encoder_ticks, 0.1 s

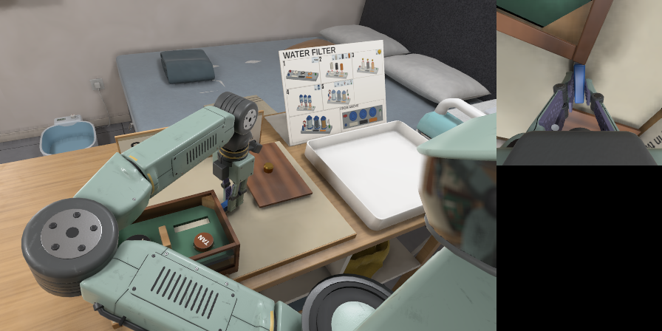R joints -46 109 81 117 70 89 9, 633 -109 890, 0 0 -100, 99 16 1, 17. Torso joints 591. Base. Camera 201 199 1458, 59 -48 -65, -59 -81 6
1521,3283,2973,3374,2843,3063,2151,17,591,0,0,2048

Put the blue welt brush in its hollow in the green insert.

1520,3301,2943,3356,2814,3086,2159,9,591,0,0,2048
